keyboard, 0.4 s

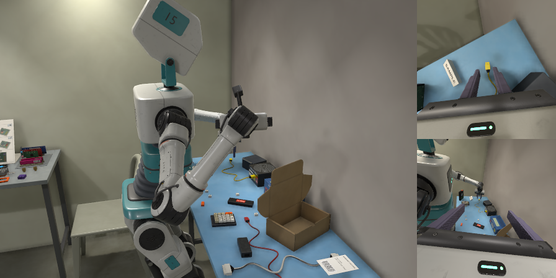R 107 318 1057, 10 32 94, 99 -5 -9, 128. L 108 736 1838, 3 92 39, 100 0 -10, 39. Base. Camera 784, -1 33 94, 100 2 0

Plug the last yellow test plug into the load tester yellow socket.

L> d2 f6 w4 i1 e1
